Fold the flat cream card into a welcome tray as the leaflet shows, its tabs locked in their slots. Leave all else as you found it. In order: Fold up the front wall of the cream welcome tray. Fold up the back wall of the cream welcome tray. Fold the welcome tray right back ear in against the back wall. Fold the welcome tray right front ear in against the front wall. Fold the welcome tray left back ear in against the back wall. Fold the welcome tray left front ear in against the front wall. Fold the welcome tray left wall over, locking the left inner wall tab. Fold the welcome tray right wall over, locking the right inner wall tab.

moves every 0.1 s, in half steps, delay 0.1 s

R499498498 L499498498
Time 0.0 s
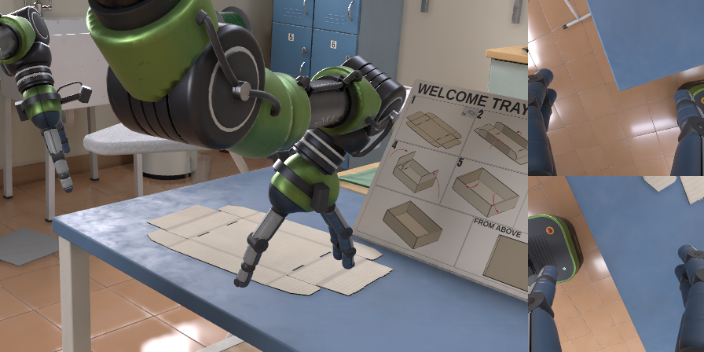C518 R511602481497599516589495545126t500425646i512574647m488574647e481531408 L413603580520595523531516406126t500575645i512426647m488426647e392539498

B503502503
B510507509
B521514518
B531522527
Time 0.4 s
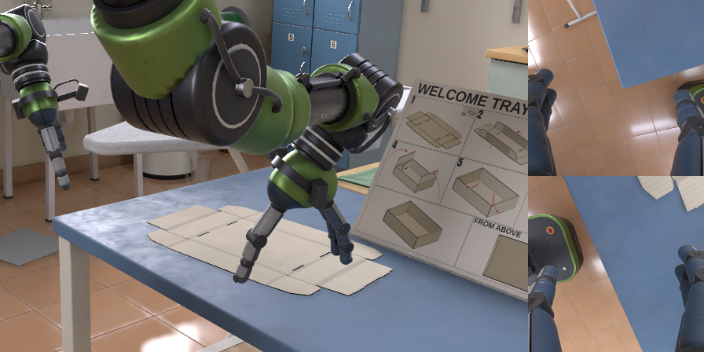C518 R510602485497599517588495547126t500425646i512574647m488574647e482531411 L411602583520595523533516407126t500575645i512426647m488426647e392539500

B538528535
B544533541
B548536544
B550537545
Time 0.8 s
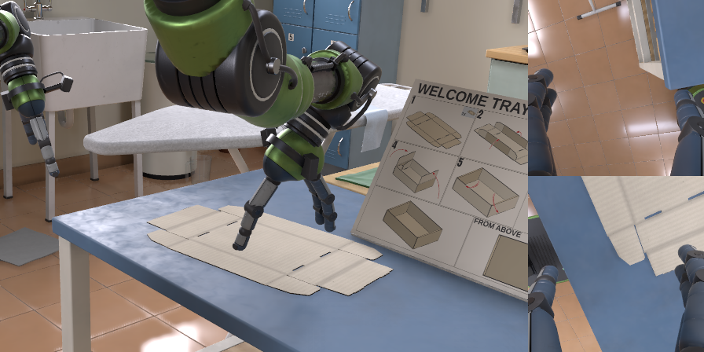C518 R508602517495599516582495556126t500425646i512574647m488574647e487531437 L398603603517595525543516411126t500575645i512426647m488426647e388538516

B548536545
B545533543
B540529538
B534524531
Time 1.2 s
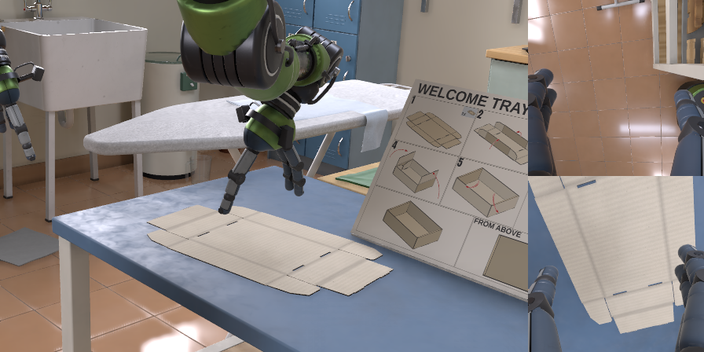C518 R499602554493599515574495567126t500425646i512574647m488574647e489531472 L379603625514595527554515418126t500575645i512426647m488426647e381539537

B525518523
B515511514
hold
hold
